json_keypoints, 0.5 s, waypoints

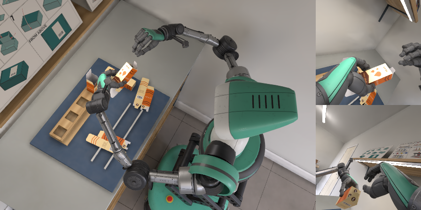R 538 -99 1245, 33 83 -44, 34 33 88, 14, tips 15 32 124, 23 61 126, 6 61 126, -10 40 66, -22 39 59. L 562 -2 1155, -46 -76 -46, -88 44 16, 37, tips 15 -21 124, 24 -73 126, 6 -73 125, -10 -43 56, -22 -42 51. Base. Camera 294 659 2336, 6 -47 -88, -90 -41 16
{"right": {"points": [497.8, -198.8, 1298.1, 531.7, -104.5, 1230.0, 543.4, -93.1, 1260.0], "thumb": [15.4, 32.0, 124.0], "index": [23.3, 60.9, 125.5], "middle": [6.2, 61.5, 125.7], "ring": [-9.9, 40.2, 65.8], "little": [-21.5, 39.2, 59.5]}, "left": {"points": [617.4, 89.1, 1210.8, 536.9, 10.9, 1159.6, 587.5, -14.3, 1150.5], "thumb": [15.2, -21.0, 124.3], "index": [23.9, -73.4, 125.5], "middle": [6.3, -73.2, 125.2], "ring": [-10.2, -43.2, 56.0], "little": [-21.9, -41.6, 51.1]}, "base": [0.0, 0.0, 0.000]}

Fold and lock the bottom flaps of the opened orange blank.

{"right": {"points": [496.8, -172.2, 1279.3, 521.0, -92.7, 1191.1, 534.6, -75.7, 1216.5], "thumb": [15.4, 32.1, 124.0], "index": [23.5, 61.3, 125.0], "middle": [6.1, 61.9, 124.8], "ring": [-10.3, 39.9, 66.7], "little": [-21.0, 39.1, 60.4]}, "left": {"points": [617.0, 90.2, 1210.5, 543.7, 7.8, 1158.6, 581.1, -10.5, 1151.9], "thumb": [15.8, -35.1, 121.3], "index": [22.8, -65.4, 123.7], "middle": [5.8, -66.3, 123.3], "ring": [-10.7, -42.8, 55.6], "little": [-21.5, -41.6, 51.2]}, "base": [-0.4, -0.4, 0.000]}
